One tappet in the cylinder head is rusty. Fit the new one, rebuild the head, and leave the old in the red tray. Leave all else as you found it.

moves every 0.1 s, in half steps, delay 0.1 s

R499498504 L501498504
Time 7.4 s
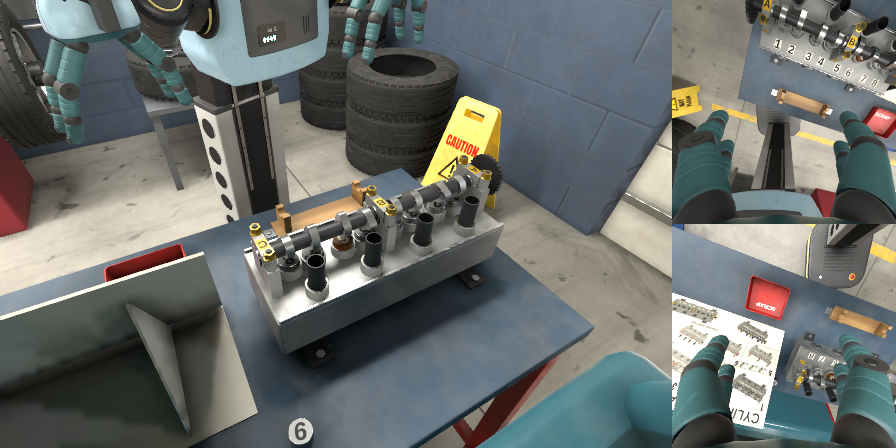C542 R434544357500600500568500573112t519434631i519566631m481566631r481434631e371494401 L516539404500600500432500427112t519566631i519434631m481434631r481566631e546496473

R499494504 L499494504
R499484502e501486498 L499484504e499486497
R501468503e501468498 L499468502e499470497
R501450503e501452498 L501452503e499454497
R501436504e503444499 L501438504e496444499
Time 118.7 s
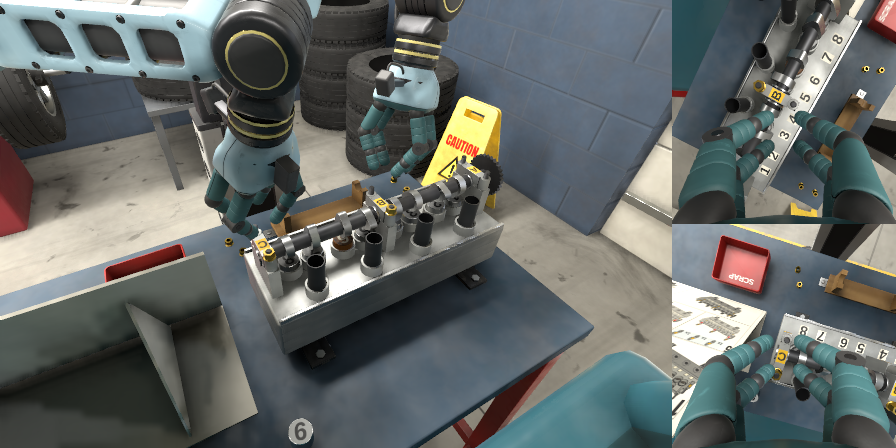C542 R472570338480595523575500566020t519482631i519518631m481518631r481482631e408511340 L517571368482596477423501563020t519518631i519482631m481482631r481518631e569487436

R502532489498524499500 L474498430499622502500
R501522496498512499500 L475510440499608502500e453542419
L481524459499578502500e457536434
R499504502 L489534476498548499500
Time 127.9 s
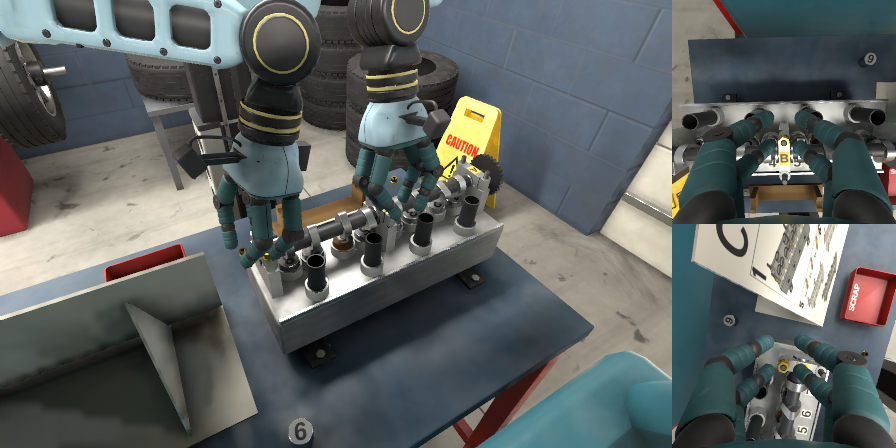C542 R472573329476596484444500583021t519482631i519519631m481518631r481482631e409505340 L517573349511596474406501465020t519519631i519482631m481482631r481518631e554484415

R495500518500640500500 L483498503499642502500
R500500519500642500500 L484498506499642502500
R502500518500642500500 L485502509499642502500
R506504516500642500500 L486504510499642502500e513544506
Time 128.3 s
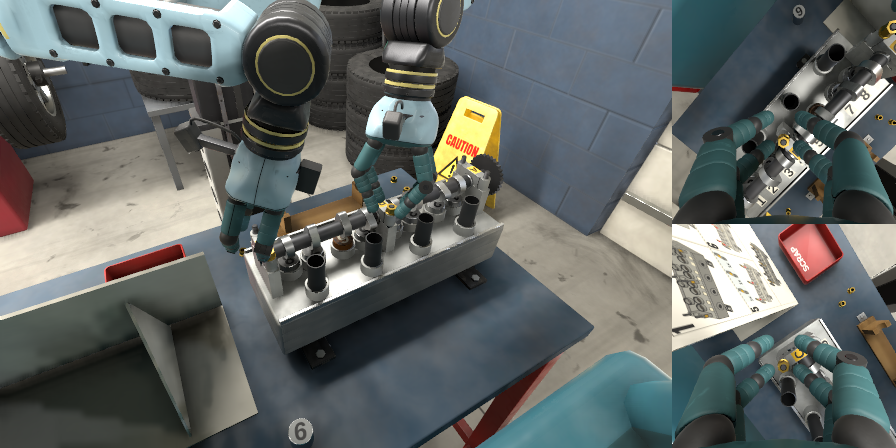C542 R472573332472596506520500598021t519482631i519519631m481518631r481482631e412507340 L514573349488596474410500543020t519519631i519482631m481482631r481518631e560488421

R506508513500634500500 L488508511499634502500e502540494
R507512512502620501500 L490512512499620502500
R504512508502594501500 L492512512499596502500
R503510507502564501500 L495510511499566502500
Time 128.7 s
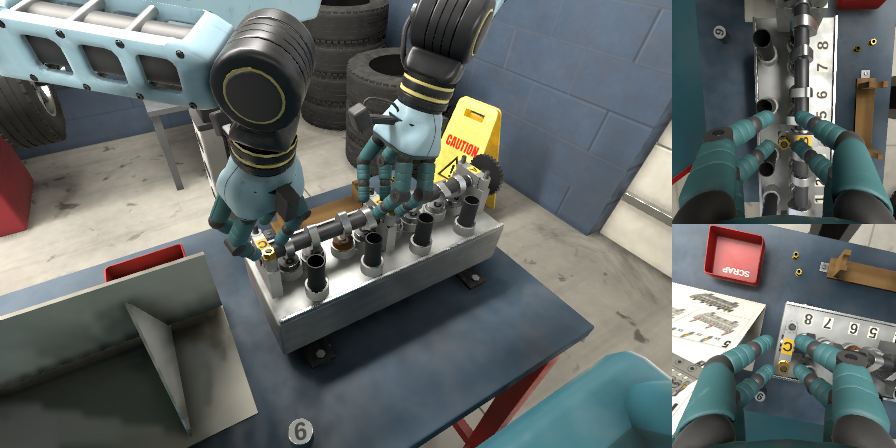C542 R473574335483596523581500559021t519482631i519519631m481518631r481482631e409511340 L512575351473596489462500592020t519519631i519482631m481482631r481518631e561494421

R502504504500538500500 L497506508500538500500
L499502504500518500500
hold
hold
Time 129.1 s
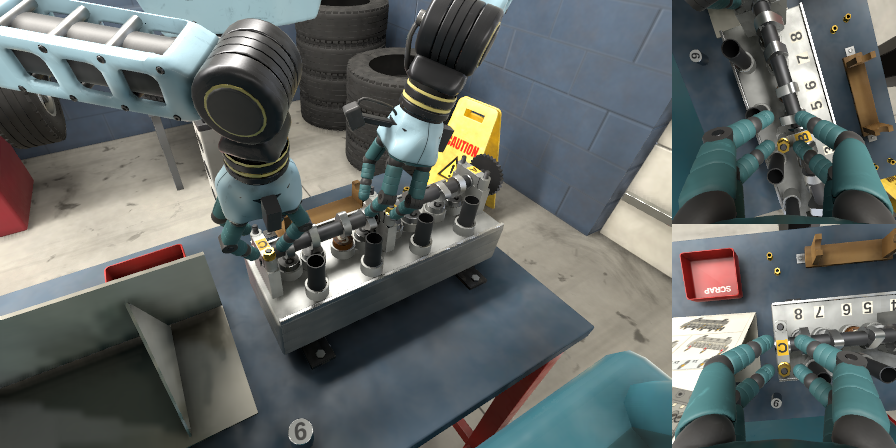C542 R474575335488596527592500539021t519482631i519519631m481518631r481482631e407512340 L512576352471596495484500599020t519519631i519482631m481482631r481518631e561497420

R499500502
hold
Rt500504500i500496500m500496500r500505500 Lt500495500i500505500m500504500r500496500
R501500503500506500500 Lr500495500
R501500503500512500500t500504500i500496500m500496500r500505500 Lt500495500i500505500
R501498503500512500500t500504500i500496500m500496500r500505500 L499498502500498500500t500495500i500505500m500504500r500495500
